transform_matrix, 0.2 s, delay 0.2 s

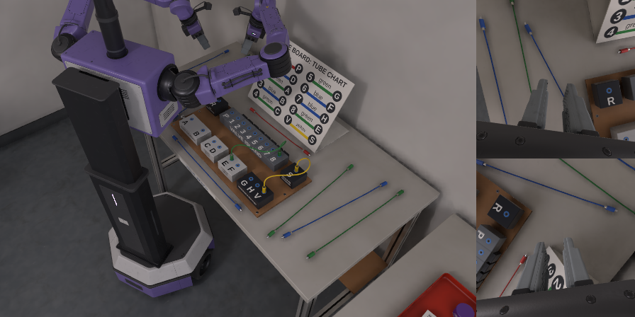R 512 -231 1044, -12 34 -93, 94 33 0, 23. L 470 -68 1045, 27 -29 -92, -74 -67 0, 23. Base. Camera -790 -871 2045, 58 30 -76, 45 -89 -2
right matrix: -0.312 0.942 -0.120 0.512 0.879 0.335 0.339 -0.231 0.359 0.000 -0.933 1.044; gripper: 0.023
left matrix: 0.612 -0.744 0.267 0.470 -0.684 -0.668 -0.292 -0.068 0.396 -0.004 -0.918 1.045; gripper: 0.023
base: 0.000 0.000 0.000

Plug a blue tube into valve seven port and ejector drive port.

right matrix: -0.312 0.943 -0.119 0.511 0.879 0.334 0.339 -0.231 0.359 0.002 -0.933 1.044
left matrix: 0.612 -0.744 0.268 0.470 -0.684 -0.668 -0.291 -0.068 0.396 -0.005 -0.918 1.045
base: 0.000 0.000 0.218
